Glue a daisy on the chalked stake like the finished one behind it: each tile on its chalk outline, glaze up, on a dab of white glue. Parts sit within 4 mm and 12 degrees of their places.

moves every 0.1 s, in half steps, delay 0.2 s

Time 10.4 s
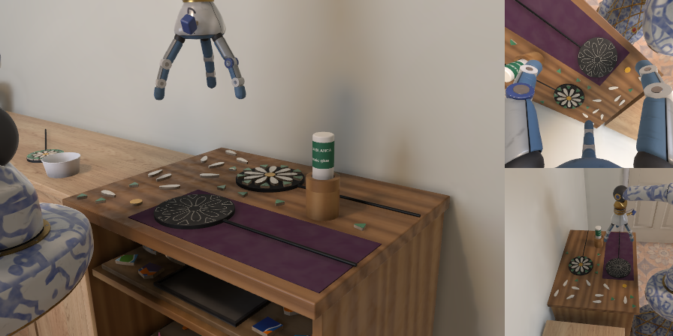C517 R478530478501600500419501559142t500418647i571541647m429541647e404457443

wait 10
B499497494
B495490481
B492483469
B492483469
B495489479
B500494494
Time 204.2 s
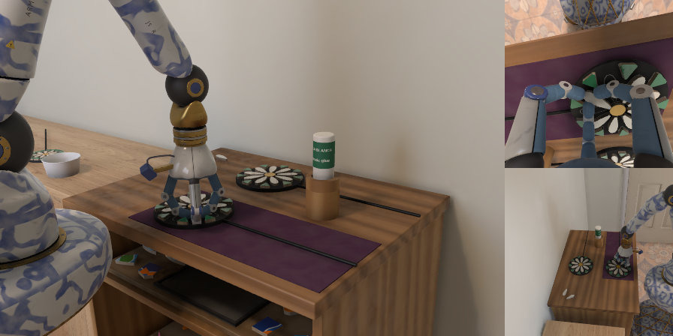C517 R472590467500600500483500599015t500485631i515508632m487507632e430461443

Ri501500500m499500500
R500498500t500498500i502501500m499501500
Rt500497500i502501500m499502500
Ri502502500m498502500
hold
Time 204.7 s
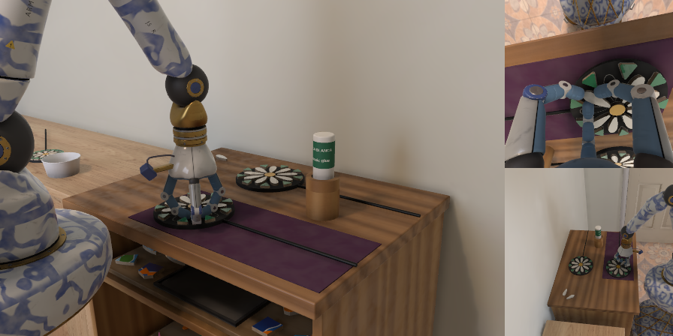C517 R472589467500600500483500599018t500483631i516508633m485508632e430461442

Rt500498501m498501500
hold
Rt500497501i502501500m497502500
R500494500t500496501i503502500
R499484504
R499474518500502500500i501501500
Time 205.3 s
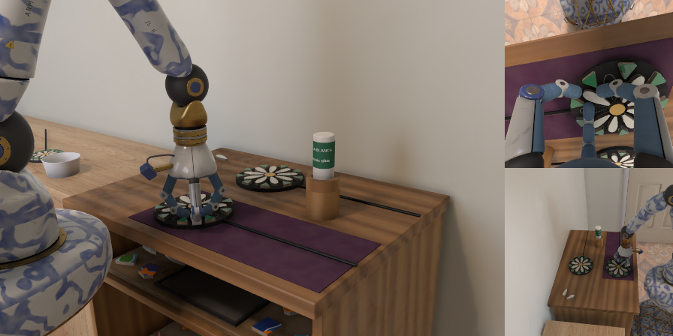C517 R472589467500600500483500599026t500479632i519511633m482510632e429461442

R499470539500504500500
R498476570500506500500
R498486593500508500500
R498496608499508502500
R497500616502506501500
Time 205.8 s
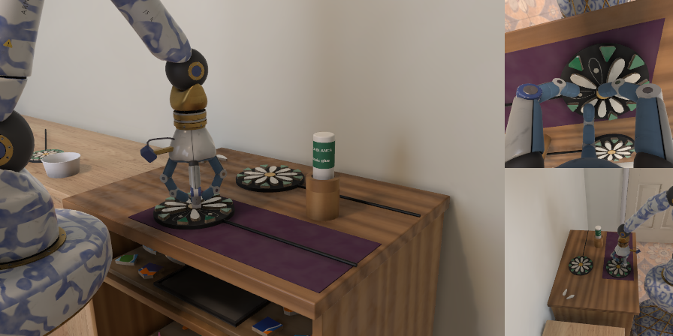C517 R471583479500600500487500599030t500476632i520512633m480511632e427461446

R497500618502506501500
R495498617502508501500
R497500618502506501500
R496500620502506499500
R497500618501508498500
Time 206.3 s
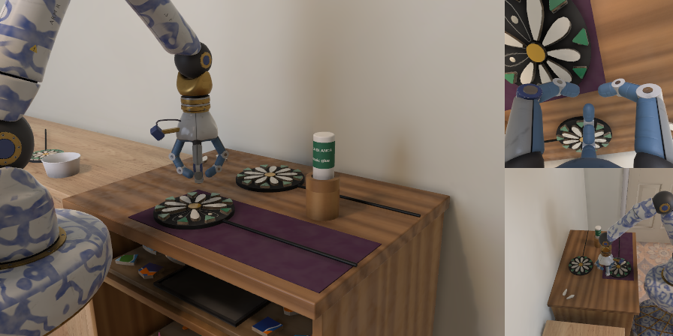C517 R470582512499600500494500600030t500476632i520512633m480511632e434469462

R496500620500508500500e505548574
R498502622502506501500
R497502618502506499500
R497504610502508499500
R498512599502506499500
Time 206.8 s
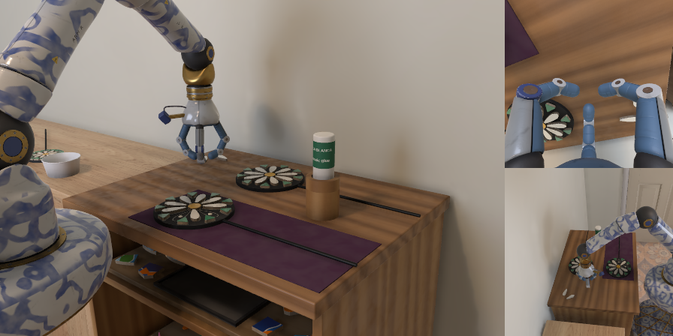C517 R468582545499600499501501600030t500476632i520512633m480511632e436484483

R501522575502506499500
R500530550
R501528525502502499500
R502520509
R501510502502502501500
